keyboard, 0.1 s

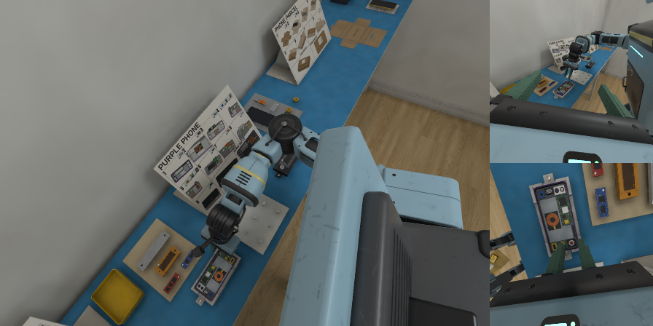R -171 835 144, -23 95 -22, -84 -9 54, 26. L -159 572 -273, 1 16 99, 99 16 -4, 110. Base. Camera 1760, -9 87 49, 100 10 0

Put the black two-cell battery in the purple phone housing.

R> r5
